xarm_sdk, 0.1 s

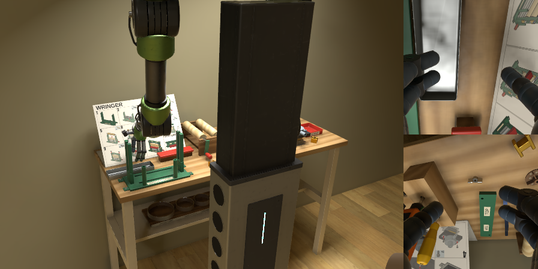R 423 -400 181, 31 -16 -94, 15 98 -12, 60, tips 0 -39 145, 12 38 146, -12 38 146. L 616 147 69, 10 17 -98, 99 0 11, 66, tips 0 42 145, 12 -41 146, -12 -41 146. Base. Camera -883 571 840, 82 -42 -40, -45 -89 1
right.set_servo_cartesian([423.4, -399.7, 181.3, -172.9, 18.8, 173.8])
right.set_gripper_position(404)
right.move_thumb(0.0, -39.0, 144.9)
right.move_index(11.5, 38.0, 146.4)
right.move_middle(-11.5, 38.0, 146.4)
left.set_servo_cartesian([615.7, 146.6, 69.2, 173.9, -9.8, 91.3])
left.set_gripper_position(448)
left.move_thumb(0.0, 42.4, 145.3)
left.move_index(11.5, -41.2, 146.4)
left.move_middle(-11.5, -41.2, 146.3)
base.move(0.0, 0.0, 0.0)

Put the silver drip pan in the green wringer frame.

right.set_servo_cartesian([423.2, -399.8, 181.3, -172.9, 18.9, 173.8])
right.set_gripper_position(405)
right.move_thumb(0.0, -39.2, 145.0)
right.move_index(11.5, 38.5, 146.4)
right.move_middle(-11.5, 38.5, 146.4)
left.set_servo_cartesian([610.0, 147.4, 73.4, 175.8, -9.0, 91.0])
left.set_gripper_position(450)
left.move_thumb(0.0, 42.8, 145.1)
left.move_index(11.5, -41.5, 146.5)
left.move_middle(-11.5, -41.3, 146.2)
base.move(-0.1, -0.1, 0.0)
